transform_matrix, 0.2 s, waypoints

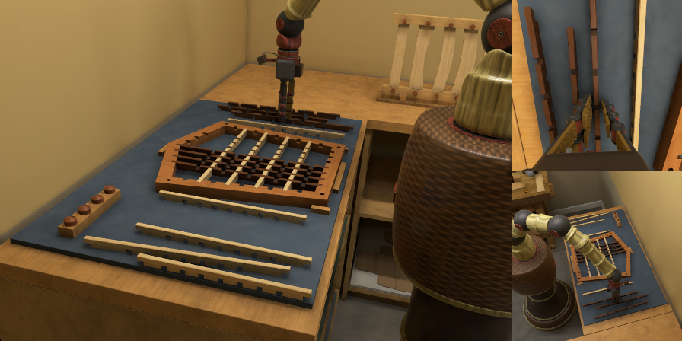R 582 -370 39, 0 0 -100, -8 100 0, 19. Base. Camera 181 1062 537, 29 -86 -42, -94 -34 4
matrix: -0.997 -0.081 0.002 0.582 -0.081 0.997 -0.005 -0.370 -0.002 -0.005 -1.000 0.039; gripper: 0.019
base: 0.000 0.000 0.000

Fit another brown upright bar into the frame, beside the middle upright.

matrix: -0.997 -0.071 -0.007 0.583 -0.071 0.997 0.001 -0.370 0.006 0.002 -1.000 0.040; gripper: 0.000
